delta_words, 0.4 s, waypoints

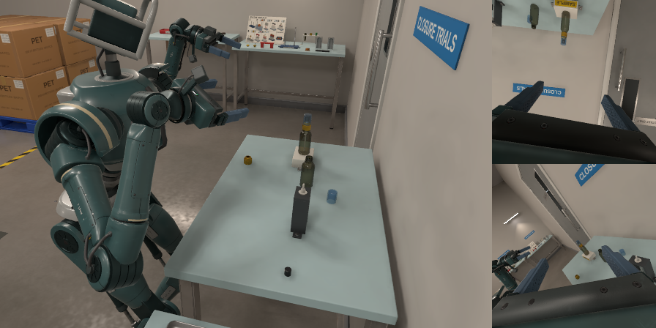R -38 243 766, 65 13 75, 66 40 -63, 101. L -45 235 1302, 92 29 -26, 30 -11 95, 110. Base. Camera 1456, 1 47 88, 100 -2 0

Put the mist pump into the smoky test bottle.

R right 48 down 53 tipnear 14 cw 6 tipleft 4 close 58 L right 0 B500500500
